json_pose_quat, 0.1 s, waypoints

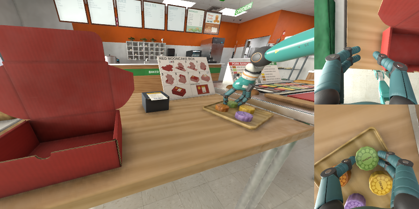R 580 -565 29, 35 -8 -93, -27 -96 -1, 49, tips 0 -33 145, 12 33 147, -12 33 146. L 455 317 142, 31 0 -95, 1 -100 0, 29, tips 0 24 146, 12 -22 146, -12 -22 146. Base. Head -17 22. Camera 197 -28 229, 89 -27 -38, -30 -96 0
{"right": {"position": [0.580, -0.565, 0.029], "rotation": [0.019, 0.975, -0.133, 0.180], "gripper": 0.049, "thumb": [0.000, -0.033, 0.145], "index": [0.012, 0.033, 0.147], "middle": [-0.012, 0.033, 0.146]}, "left": {"position": [0.455, 0.317, 0.142], "rotation": [0.000, -0.988, -0.005, -0.157], "gripper": 0.029, "thumb": [0.000, 0.024, 0.146], "index": [0.012, -0.022, 0.146], "middle": [-0.012, -0.022, 0.146]}, "base": [0.000, 0.000, 0.000], "head": [-0.300, 0.385]}

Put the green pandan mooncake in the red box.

{"right": {"position": [0.565, -0.539, 0.100], "rotation": [0.019, 0.974, -0.133, 0.181], "gripper": 0.034, "thumb": [0.000, -0.031, 0.145], "index": [0.012, 0.032, 0.146], "middle": [-0.012, 0.031, 0.146]}, "left": {"position": [0.455, 0.318, 0.143], "rotation": [0.000, -0.987, -0.010, -0.158], "thumb": [0.000, 0.023, 0.146]}, "head": [-0.306, 0.385]}
